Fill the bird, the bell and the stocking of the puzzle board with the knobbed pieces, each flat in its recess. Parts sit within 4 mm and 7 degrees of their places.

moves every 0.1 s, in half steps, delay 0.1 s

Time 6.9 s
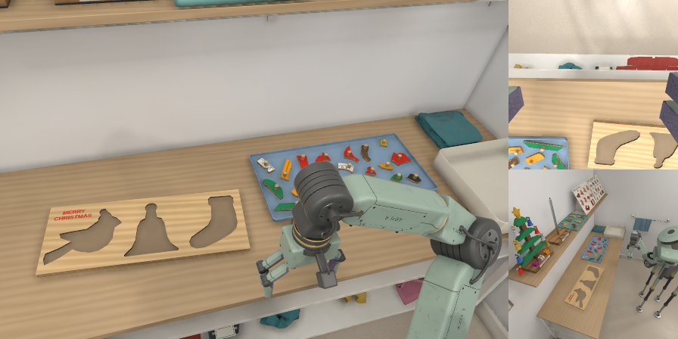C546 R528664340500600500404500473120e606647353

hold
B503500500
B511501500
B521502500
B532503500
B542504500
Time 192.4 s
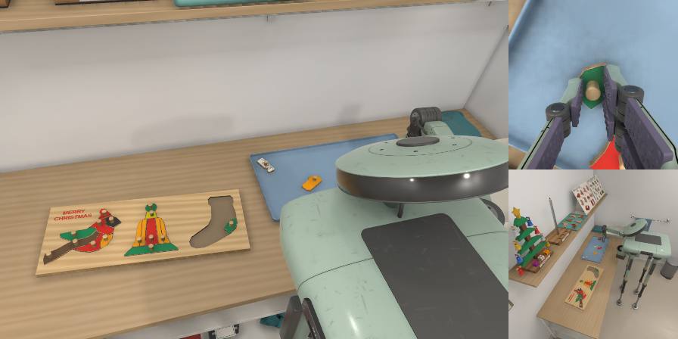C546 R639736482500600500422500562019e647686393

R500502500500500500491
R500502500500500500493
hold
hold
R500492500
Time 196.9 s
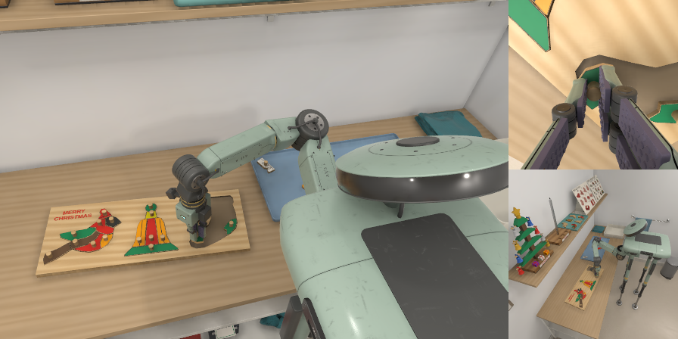C546 R470728408500600500554500584011e546672458

R500504500
R500508500500502500500
R500510500
R500510500
R500512500
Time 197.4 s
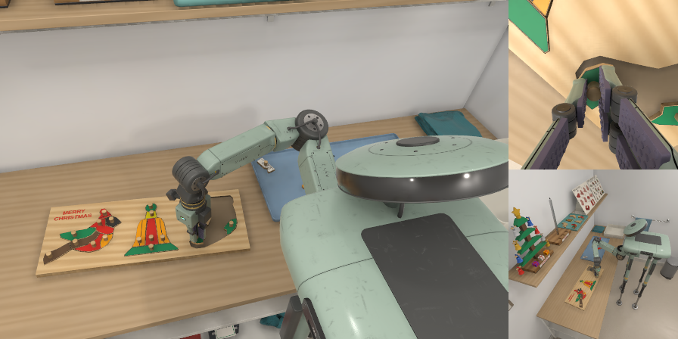C546 R470730408500600500554500584011e545673458

R500512500
R500512500
R500510500
R500510500
R500510500
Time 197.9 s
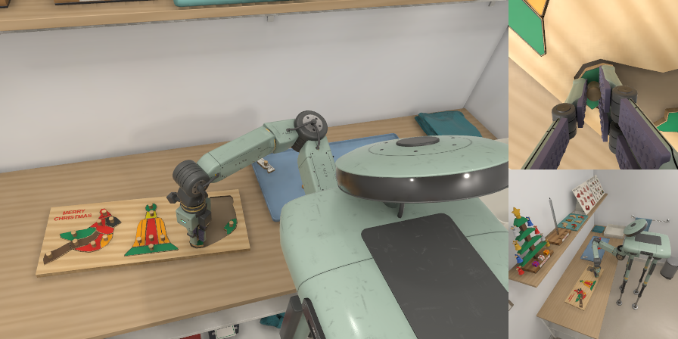C546 R470734408500600500554500584011e545674458

R497510500
R495508497
hold
hold
hold
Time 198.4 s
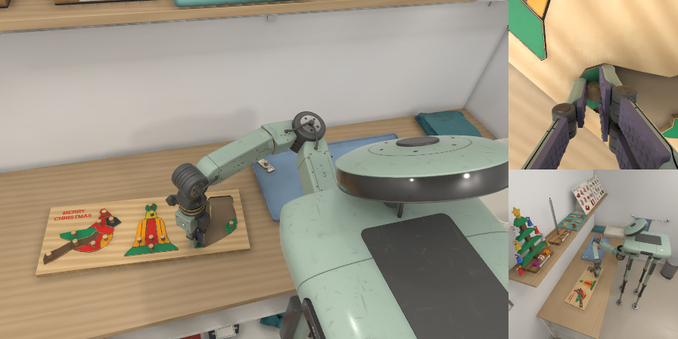C546 R469735408500600500554500584011e544675458

R498500501500500500510
R498500501500500500508
R500500500
hold
R500492500
R500474500
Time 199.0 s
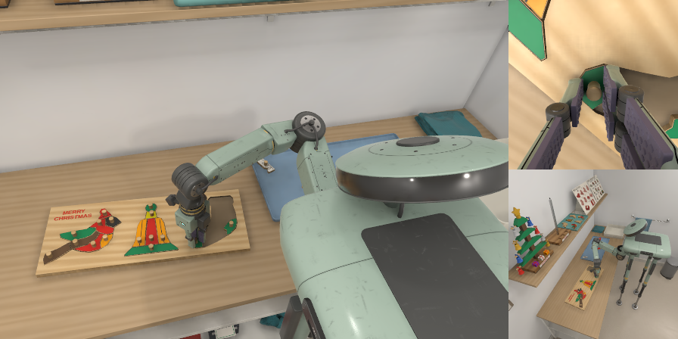C546 R469735408500600500554500584019e544674458

R501464502
R507470505
R515482511500504500500
R530490522500508500500
R549494534500512500500
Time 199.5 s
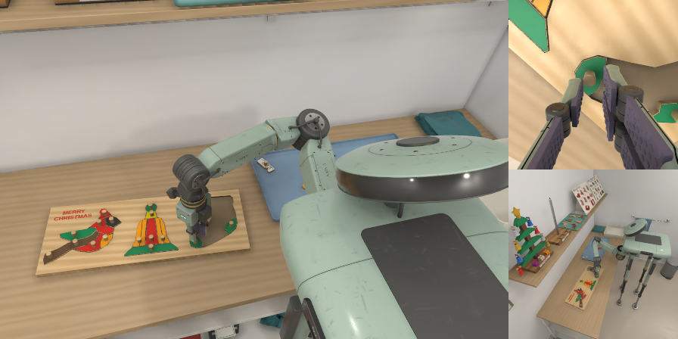C546 R472728410499600500556500583019e550671458

R566496548500518500500
R583496558499522498500e607512504
R591494564499524498500e619516496
R596494570502524499500e626518485
R598496571502524499500
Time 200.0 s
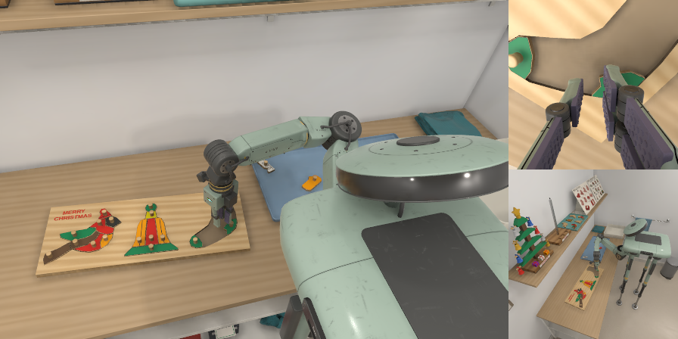C546 R492726424499600500571501571019e580675458

R596496570500526497500
R598498568499526498500
R599498570499526498500
R596500570502524499500e602498437
R595502568502524499500e589484429
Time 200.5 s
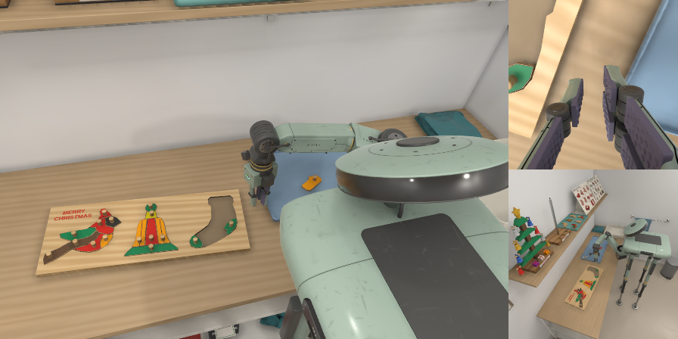C546 R519726443499600499585501552019e611679445

R599502570500526497500e579498433
R598504571502526499500e568518440
R595506571502526499500e559520446
R595508568502524499500e548488439
R592508565502524499500e538478443
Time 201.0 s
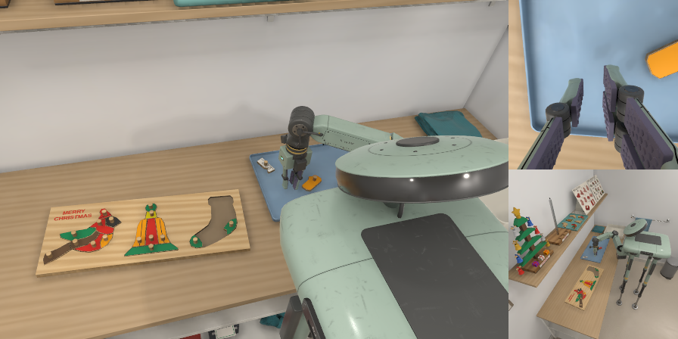C546 R545727462499600500595501531019e630680427

R581508559502522499500e528496459
R562512546500516500500e519508476
R543514534500510500500e511506485
R527512522502506499500e506504492
R514510509502504499500e503506497
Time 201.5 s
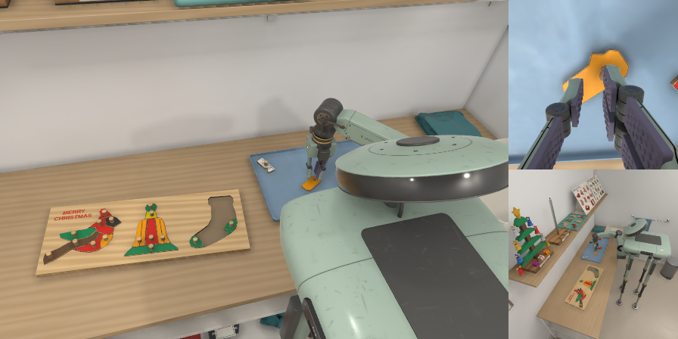C546 R563730475499600500599501515019e635681420

hold
R500500500
hold
hold
R500518500
R500534500
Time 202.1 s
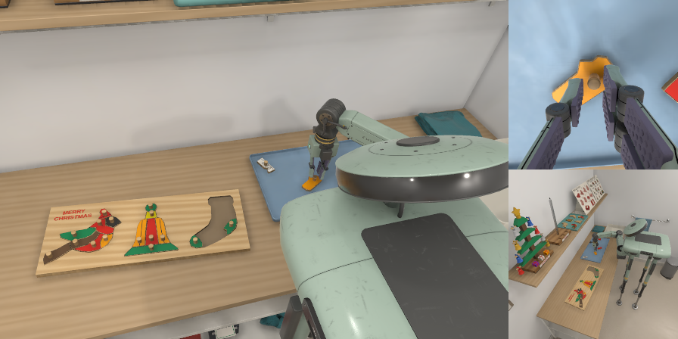C546 R564732475500600500599500514019e635682420

R500532500
R500518500
hold
R500502500
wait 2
R500502500500500500489
hold
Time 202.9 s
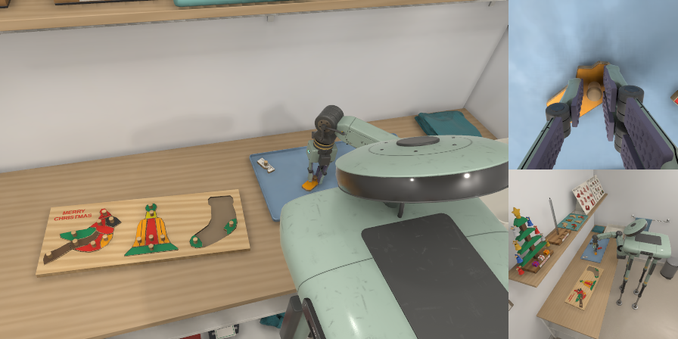C546 R564736475500600500599500514019e635684420

hold
hold
hold
hold
R498492501
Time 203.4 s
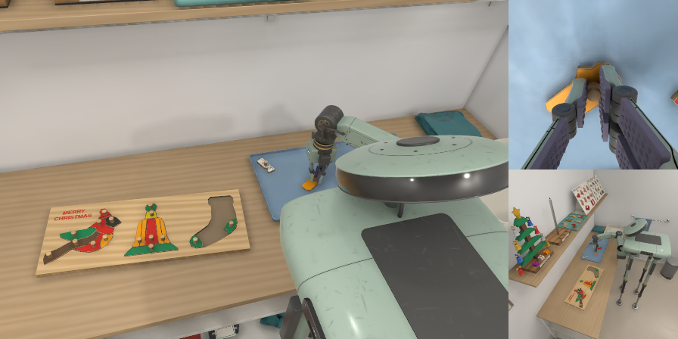C546 R564736475500600500599500515011e635684420

R498474501
R497460500500498500500
R495460497500496500500
R485468495499486498500
R469476490500474500500
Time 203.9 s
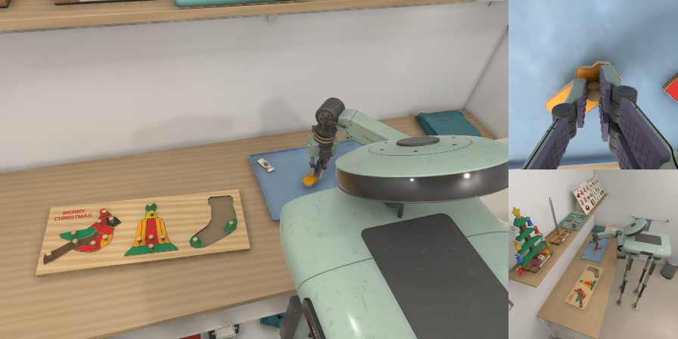C546 R561727475500600500598500522011e634680421

R451484484500458500500
R433490476500442500500
R420494472500430500500
R410494470500422500500
R406494469500418500500e444486555
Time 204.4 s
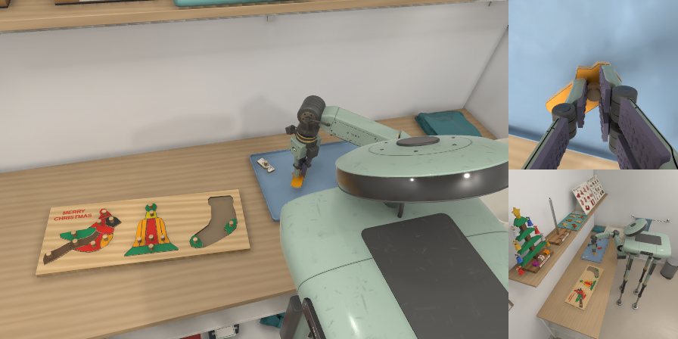C546 R543725468500600500572500569011e625679433

R406496469500418500500e440478550
R406496466498418501500e436492554
R407498467498418501500
R406500469498418501500
R406502469500418500500
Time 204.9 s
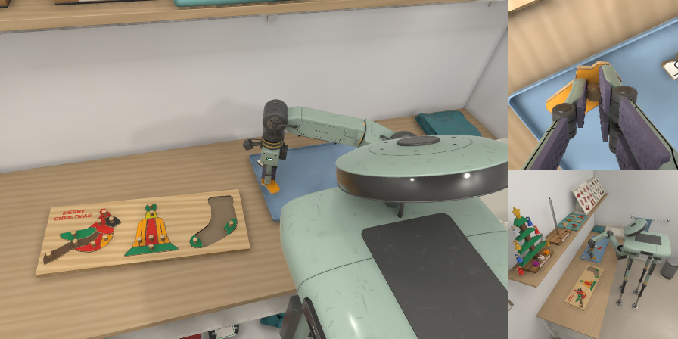C546 R517724459501600500502500600011e605678448

R406504469501418502500
R404506467500416503500
R408508469498422501500
R411508469500424500500
R424510474501434502500e425500518
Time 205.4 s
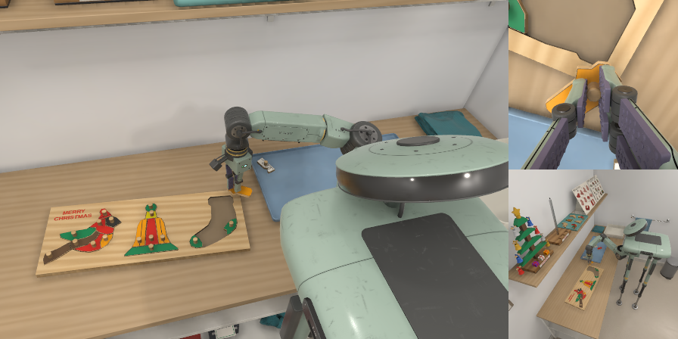C546 R492726451501600500433501574011e580681459

R439510479500446503500e444482506
R458510486500462503500e462484502
R475508493500478500500
R489506496500490500500
R496504498
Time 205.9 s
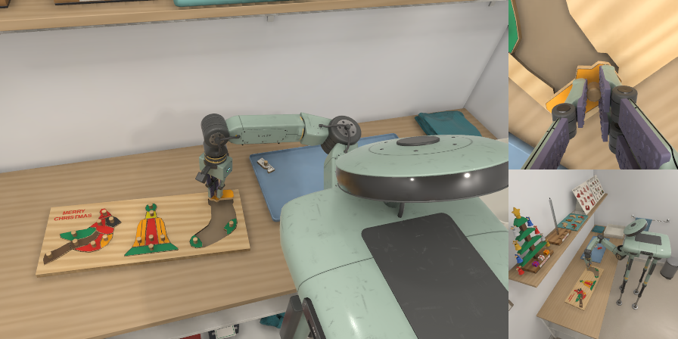C546 R482728447501600500413501550011e570679460

hold
hold
hold
R500504500
R500510500500498500500
R500512500
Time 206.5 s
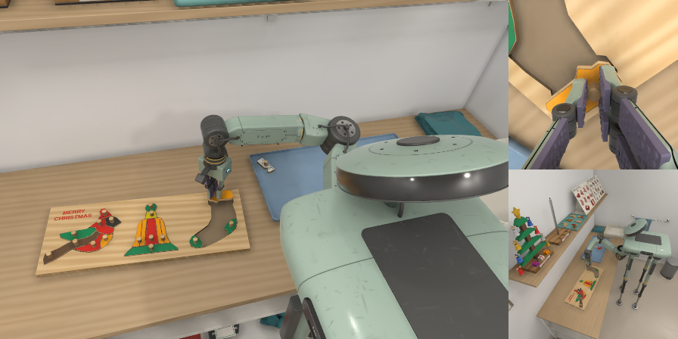C546 R482729447500600500413500549011e570679461

R502510499
R503510500
R501512502
R498512501
R500510500
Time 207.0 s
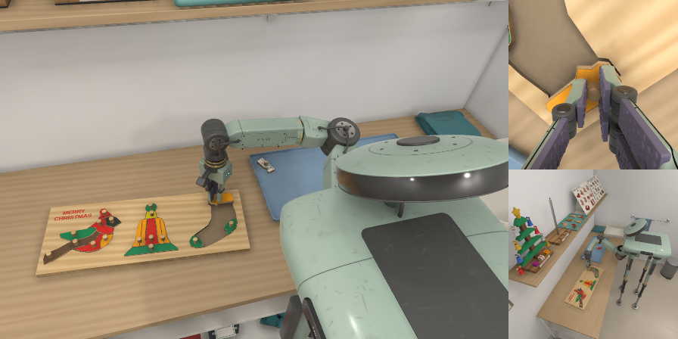C546 R482733447500600500413500549011e570681461

R500510500
R500510500
R500508500
R500504500
R500502500
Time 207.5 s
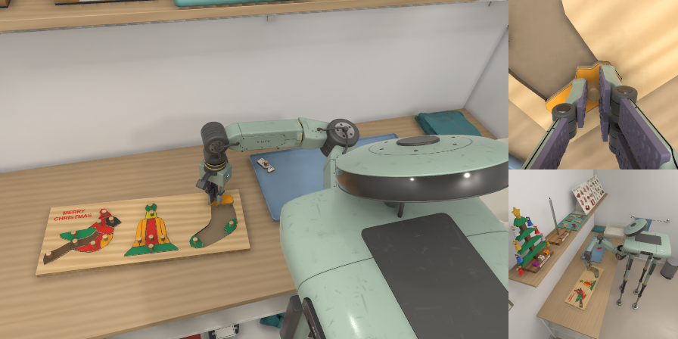C546 R482735447500600500413500549011e570682461

hold
hold
R500500500500498500508
hold
hold
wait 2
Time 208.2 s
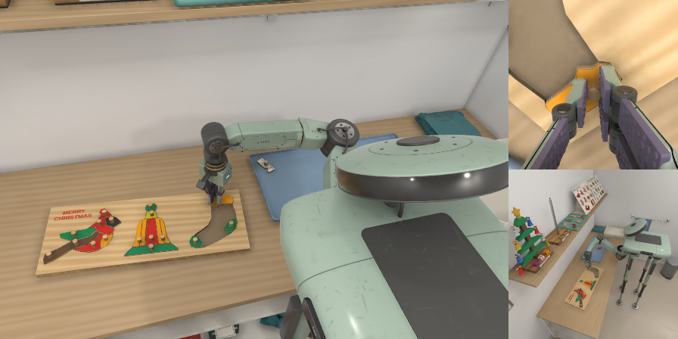C546 R482735447500600500412500548011e570682461

hold
hold
hold
R500498500
R500484500
